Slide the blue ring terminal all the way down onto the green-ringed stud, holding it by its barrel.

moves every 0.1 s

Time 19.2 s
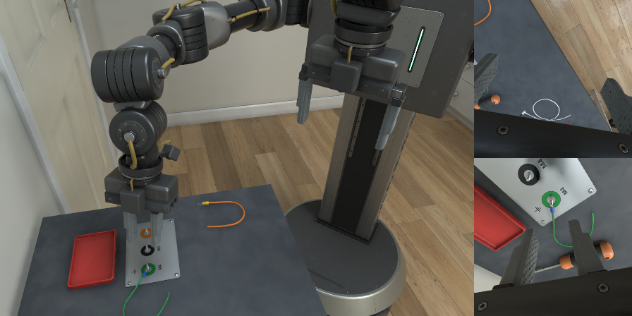C539 R462632352493597477598502479034e474565427 L541578362500600500585500447110e605493390

hold
hold
hold
hold
hold
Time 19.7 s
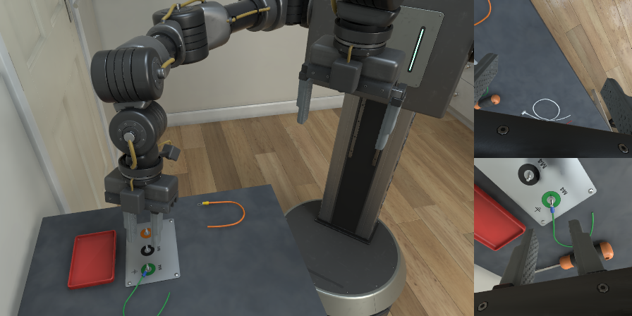C539 R462632352493597477598502479034e475565427 L541578362500600500585500447110e605493390

hold
hold
hold
hold
hold
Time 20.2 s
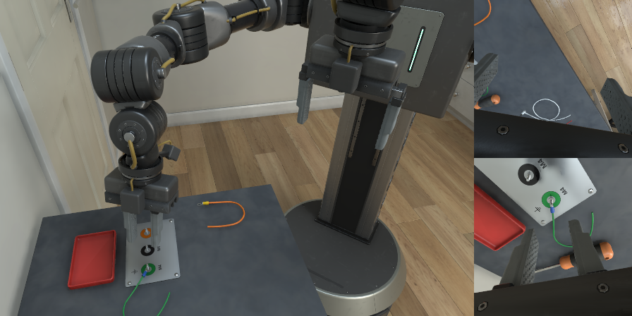C539 R462632352493597477598502479034e475565427 L541578362500600500585500447110e605493390

done
